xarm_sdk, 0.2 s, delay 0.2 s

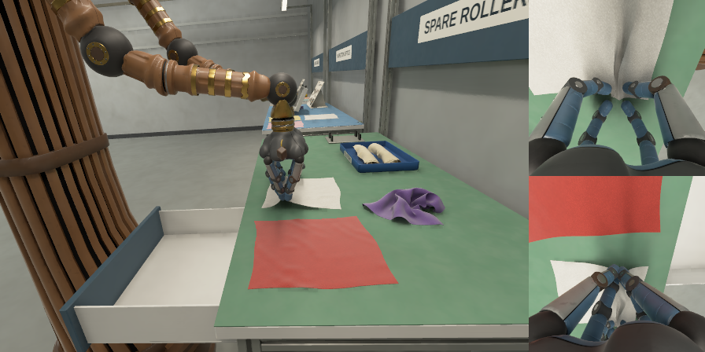R 655 -130 869, 0 -4 -100, -68 73 -3, 6, tips 0 -6 182, 6 7 182, 2 20 174, -8 5 183. L 663 111 837, 0 5 -100, -74 -68 -3, 34, tips 0 28 177, 26 0 176, 0 -25 176, -26 0 176. Base. Camera 661 -839 1186, -8 94 -34, 100 6 -7
right.set_servo_cartesian([654.5, -129.5, 869.2, -178.1, -1.6, -137.1])
right.set_gripper_position(27)
right.move_thumb(0.0, -6.0, 181.8)
right.move_index(6.0, 6.8, 181.9)
right.move_middle(1.9, 19.7, 174.2)
right.move_ring(-7.8, 5.3, 182.7)
left.set_servo_cartesian([662.7, 111.1, 837.4, -178.4, 2.1, -47.4])
left.set_gripper_position(148)
left.move_thumb(0.0, 28.0, 177.2)
left.move_index(26.2, -0.4, 176.2)
left.move_middle(0.1, -25.5, 176.3)
left.move_ring(-25.9, -0.4, 176.3)
base.move(0.0, 0.0, 0.0)

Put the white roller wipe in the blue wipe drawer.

right.set_servo_cartesian([654.4, -129.6, 869.0, -178.1, -1.6, -137.1])
right.set_gripper_position(0)
right.move_thumb(0.0, 12.3, 171.2)
right.move_index(-19.1, -0.2, 167.8)
right.move_middle(-0.2, 12.5, 170.7)
right.move_ring(20.5, 0.3, 166.6)
left.set_servo_cartesian([663.9, 111.1, 836.2, -178.0, 2.0, -47.2])
left.set_gripper_position(129)
left.move_thumb(0.0, 25.0, 176.2)
left.move_index(22.2, -0.4, 175.2)
left.move_middle(0.1, -22.5, 175.3)
left.move_ring(-21.9, -0.4, 175.3)
